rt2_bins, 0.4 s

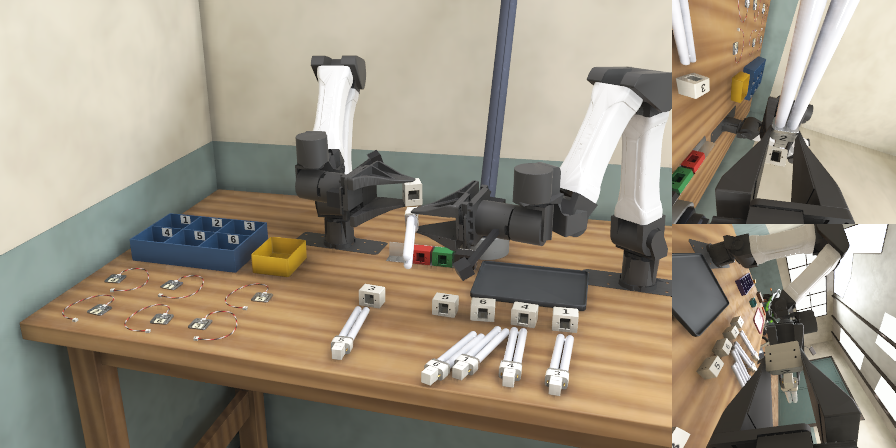R 230 -87 196, 14 99 -1, 4 0 100, 39. L 332 -35 183, -15 -99 -1, 13 -3 99, 31. Camera 1420 314 623, -85 -39 -36, -40 91 -4

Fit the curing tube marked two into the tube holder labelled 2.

0 128 128 128 128 128 128 155 124 127 130 130 119 120 184
